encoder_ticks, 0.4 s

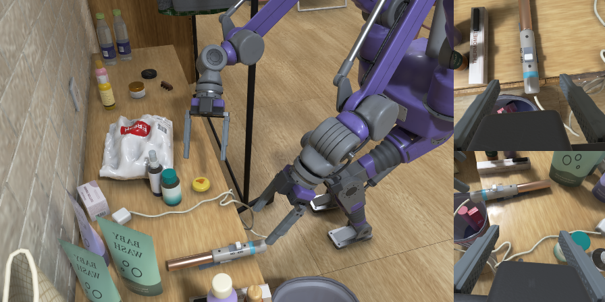R joints -17 50 111 40 56 -69, 626 173 675, 25 67 -70, 93 -36 -1, 80. L joints 22 35 133 20 52 -31, 538 371 623, 50 -2 -86, -4 -100 0, 80. Torso joints 149. Camera 740 797 1219, -20 -74 -64, -96 27 0
1856,2619,3309,2498,2681,1261,80,2300,2448,3562,2277,2645,1690,80,149

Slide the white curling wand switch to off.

done
